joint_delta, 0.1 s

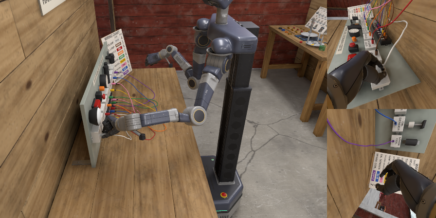R joints 4 7 46 114 24 -67 -94, 422 -487 972, 32 -69 -64, 90 43 0, 13, tips 15 27 125, 15 66 125, 6 44 74, -10 41 66, -21 40 59. L joints 51 55 -39 49 86 -73 -135, 648 390 973, 77 0 -64, -1 100 -1, 0, tips 17 -37 124, 16 -59 125, 7 -45 63, -10 -42 56, -22 -42 51. Torso joints 636. Base. Camera 424 1415 1733, -5 -85 -52, -100 6 0

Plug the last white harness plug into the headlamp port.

R500499500500501500500499t500500499i500499500m500500500r500500500l500500499 L501498501504499504501501t501500500i500499500m500500500r500501500l500500500 B500500500
